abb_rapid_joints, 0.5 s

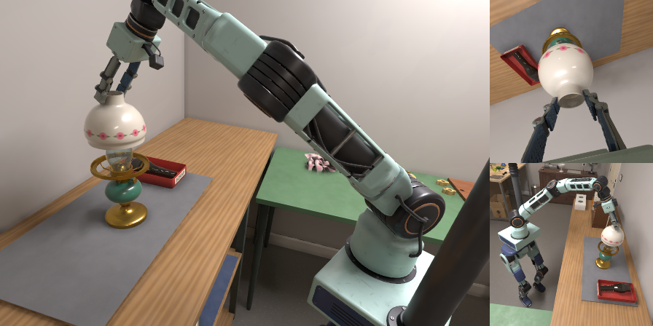R joints 123 -53 92 59 73 77 -28, 688 280 408, 50 22 -84, -39 92 0, 56. Torso joints 415. Base. Camera -43 572 604, 59 -67 -45, -72 -69 10
MoveAbsJ [122.8,-53.3,92.0,58.7,72.6,77.4,-28.5], vmax, fine, tool0;
g_MoveTo 55.7;
Set_torso [415.1];
Set_base [0.0,0.0,0.0];

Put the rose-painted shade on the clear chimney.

MoveAbsJ [118.7,-56.0,94.0,68.9,74.7,70.5,-33.9], vmax, fine, tool0;
g_MoveTo 46.3;
